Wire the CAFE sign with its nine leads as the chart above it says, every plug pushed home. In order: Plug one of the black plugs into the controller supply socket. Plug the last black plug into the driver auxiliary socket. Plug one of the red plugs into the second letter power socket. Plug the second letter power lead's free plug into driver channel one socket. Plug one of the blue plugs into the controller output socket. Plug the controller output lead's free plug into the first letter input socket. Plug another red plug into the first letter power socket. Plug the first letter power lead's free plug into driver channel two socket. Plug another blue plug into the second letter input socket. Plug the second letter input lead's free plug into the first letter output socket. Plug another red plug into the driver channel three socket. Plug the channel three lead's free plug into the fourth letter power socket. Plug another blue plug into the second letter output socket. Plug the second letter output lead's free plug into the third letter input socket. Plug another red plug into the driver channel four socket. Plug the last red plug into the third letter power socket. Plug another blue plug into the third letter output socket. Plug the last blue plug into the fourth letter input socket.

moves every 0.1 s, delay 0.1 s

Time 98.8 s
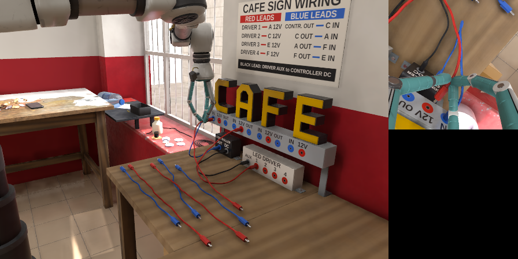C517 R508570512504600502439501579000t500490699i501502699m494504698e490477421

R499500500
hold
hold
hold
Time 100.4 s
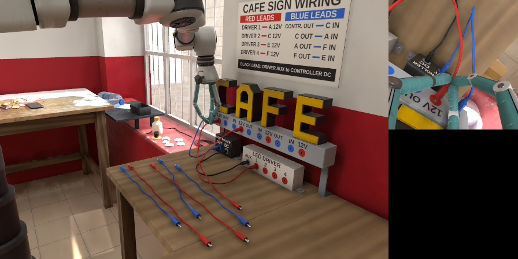C517 R514572514508600505438501578000t500490699i501502699m494504698e490478422

Rt500518493i476485487m521487490
hold
hold
R503498502501500497500t500527488i466479478m532481482
R504498502502500495500t500533484i459475471m539477476
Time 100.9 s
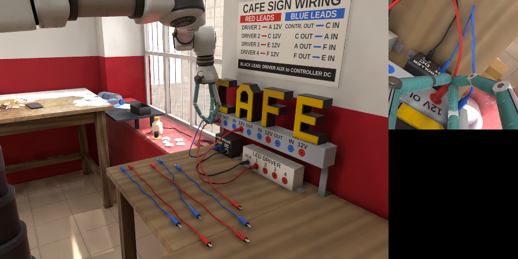C517 R514572515509599506438500578000t500490698i501502699m494504698e490478422

R505497503504500494500t500534483i458474470m539477475
R507497503504500493500m539477475
R509497504504500493500
R509498505504500493500
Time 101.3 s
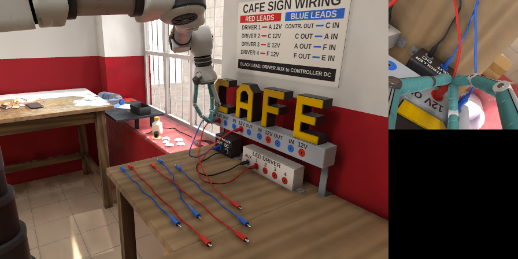C517 R515571515515598510437502578000t500491698i501501699m495503697e491477420

hold
hold
hold
hold
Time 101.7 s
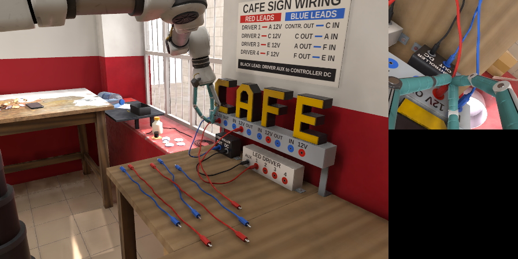C517 R515572516518598511438502578000t500491698i501502699m495503697e491477419

R503497501t500532484i459475471m537478476
R498497498t500521491i474484484m524486487
R495496496500500500500t500502498i499499496m503498498
R493495495499500503500t500492501i514507500m490505502e501495499
R489492493495500508500t500490502i516508501m489506502
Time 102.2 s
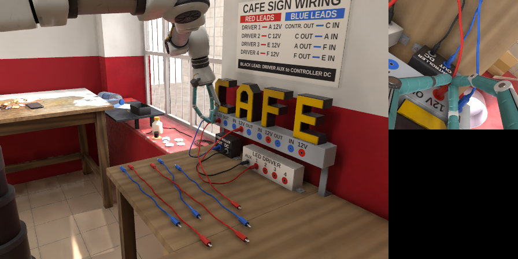C517 R515571515518598512438502578001t500490698i502503698m493505698e492476418

R485490492492500512500t500491502i517508502m491505502
R487491494493500511500t500497501i505503501m497502501
Rt500501500
Ri497499500
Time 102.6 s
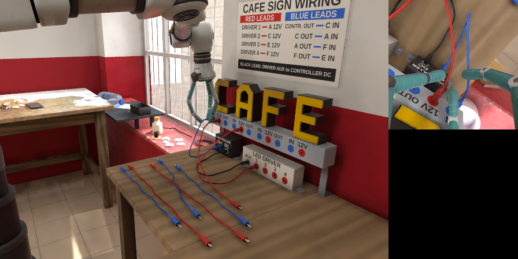C517 R510569512506600505438500578026t500481700i517510700m484509700e491475420

Ri498499500
hold
hold
R494494491
R490489481500502500500
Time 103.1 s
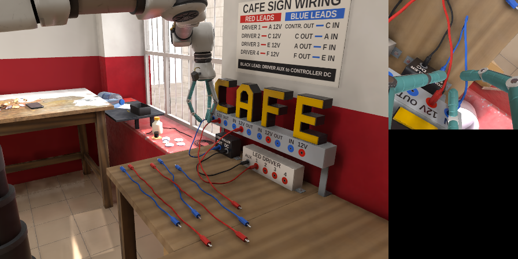C517 R510569512506600504438500578023t500482700i515509700m484509700e491475420

R491484462500510500500
R495484446501519501500e520479450
R501488437501527502500e520480442
R505492435501532503500e517483441
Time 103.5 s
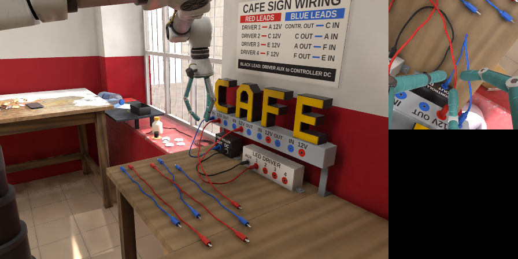C517 R508564497506600504451499587023t500482700i515509700m484509700e497468404

R508497438500535503500
R510499442500537503500
R510502444500538503500
R511504446500538503500e506498453
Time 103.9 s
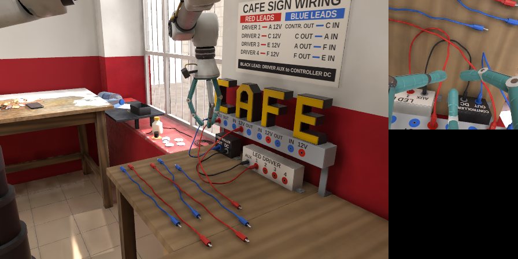C517 R511564479505600503485497599023t500482700i515509700m484509700e500465390

R512507447500538503500e504499455
R512509448500538503500
R513511449499539502500
R513514449499539502500
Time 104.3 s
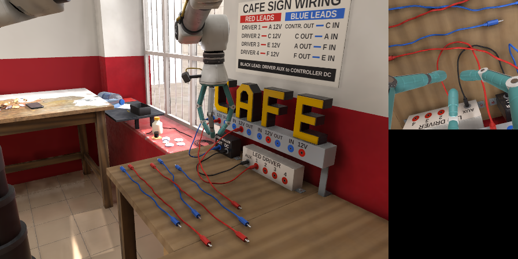C517 R516567459502600502534497594023t500482700i515509700m484509700e502465371

R514519449499538502500
R514524449499537502500e498511459
R514531450499535501500e498515464
R513538453499533501500e498518469
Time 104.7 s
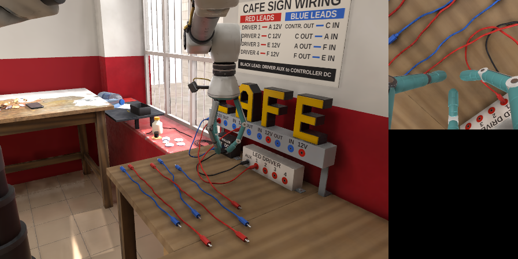C517 R521574442501600501570499572023t500482700i515509700m484509700e502469358

R511543461499527501500e499521478
R508545471500520500500e500527483
R505539482500511500500e500530489
R502532490
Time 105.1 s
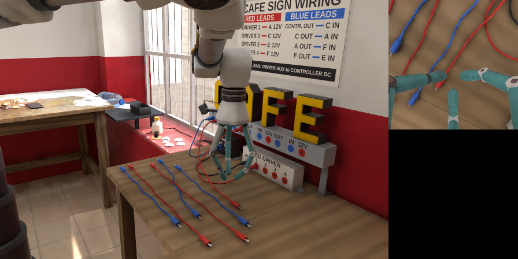C517 R524589431500600500586500551023t500482700i515509700m484509700e502476351

R500521496
R499513499
hold
hold
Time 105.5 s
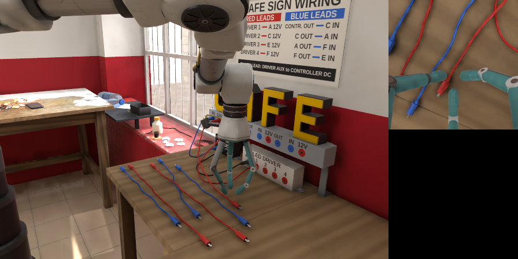C517 R525595430500600500587500550023t500482700i515509700m484509700e502481351

hold
hold
R502506496
R504512493500499499500
R505516493
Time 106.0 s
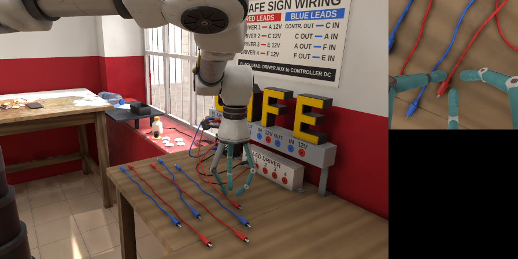C517 R525596429500600500587500550023t500482700i515509700m484509700e502481351

R502514496
R500511499
R499507500
R499503500
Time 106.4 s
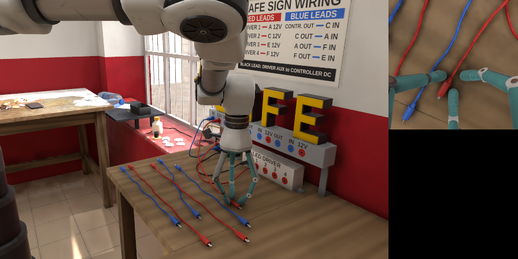C517 R526602428500600500586499551023t500482700i515509700m484509700e502484351

hold
R498500500
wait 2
Rt500505500i496497500m505497500
hold
Rt500505500i496497500
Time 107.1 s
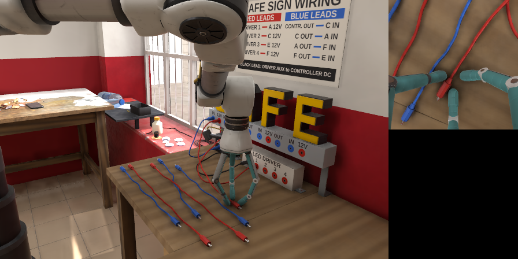C517 R526602428501600500586499551018t500485700i514508700m486508700e502484351

Rt500505500i496498500m505497500
Rt500505500i496498500
Rt500500499i496498500m501499500
Rt500499499i495497500
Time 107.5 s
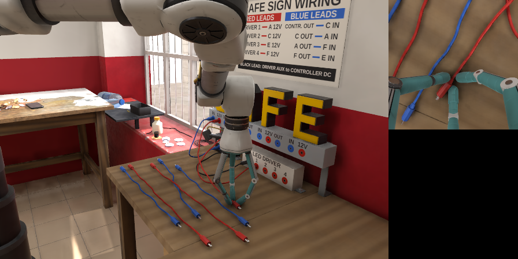C517 R526602428501600500586499551011t500488700i509505700m489507700e502484351

hold
Ri495497500
Ri495497500
Ri495497499
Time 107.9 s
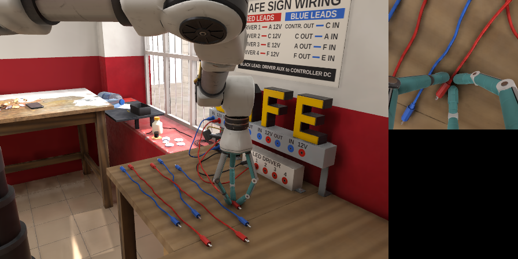C517 R526602428501600500586499551009t500486699i505503700m488506700e502484351

Ri494497499
Rt500507498i491495496m509495496
Rt500514495i483490491m518490492
Rt500520492i477486486m524486488
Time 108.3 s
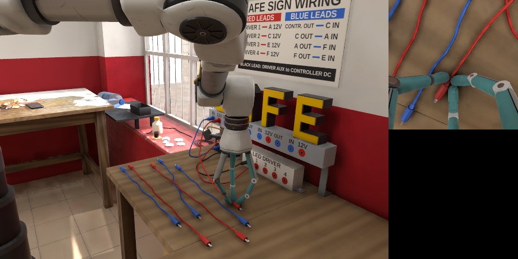C517 R526602428501600500586499551003t500488699i501502699m492505699e502484351

Rt500518493i477486487m522487490
Rt500512496i484490492m514492494
hold
hold
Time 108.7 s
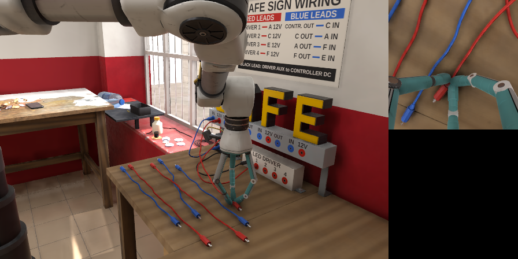C517 R526602428501600500586499551000t500489698i501501699m494504698e502484351

R499493501
R500486503499498500500
R502476511500486499500
R504472519500473499500
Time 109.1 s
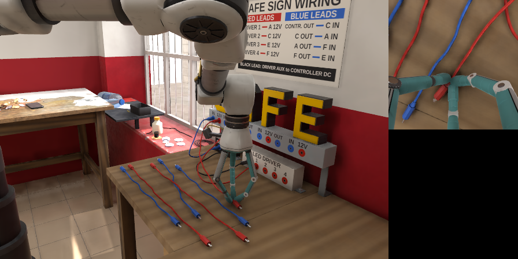C517 R527599429501600500584500554000t500489698i501501699m494504698e502483351

R506474525501462498500e503489516
R506481526500458498500e503491519
R507488526500456497500e503494520
R507492524500455497500e503498520
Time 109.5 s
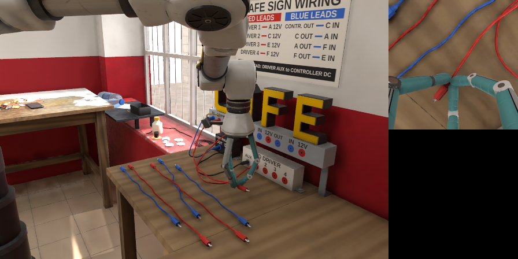C517 R529592437503600501553498585000t500489698i501501699m494504698e503479356

R507496523500455496500e502499517
R507497523500455496500e502500517
R508499523499455496500e502502519
R508501523499454496500e502505519
